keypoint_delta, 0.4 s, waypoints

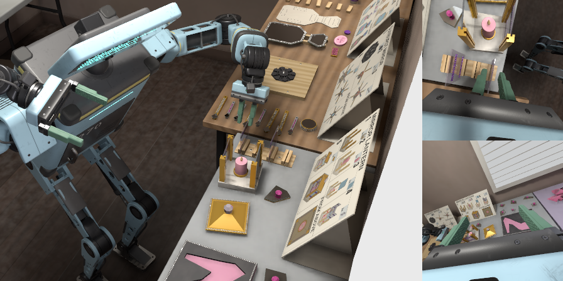R -265 716 839, 91 32 -25, -31 17 -93, 110. L 109 1067 1247, -14 93 -35, -93 0 37, 26. Base. Camera 1196, 0 68 73, 100 0 0

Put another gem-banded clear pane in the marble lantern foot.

R500500500 L500553499501501501501501501 B500500500
